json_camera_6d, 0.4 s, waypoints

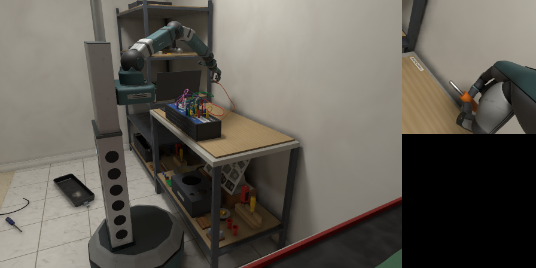R 104 -371 1934, -7 89 46, 72 -28 64, 2, tips 18 34 105, 18 58 108, 6 45 63. Base. Camera 1339, 0 -94 -35
{"arm": {"position": [0.104, -0.371, 1.934], "rotation": [-0.690, -0.373, 0.620, 0.720, -0.277, 0.636], "gripper": 0.002, "thumb": [0.018, 0.034, 0.105], "index": [0.018, 0.058, 0.108], "middle": [0.006, 0.045, 0.063]}, "base": [0.000, 0.000, 0.000]}

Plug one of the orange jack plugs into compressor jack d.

{"arm": {"position": [0.079, -0.457, 1.931], "rotation": [-0.665, -0.431, 0.610, 0.739, -0.268, 0.618], "gripper": 0.000, "thumb": [0.018, 0.040, 0.103], "index": [0.020, 0.051, 0.104], "middle": [0.006, 0.044, 0.064]}, "base": [0.000, 0.000, 0.000]}
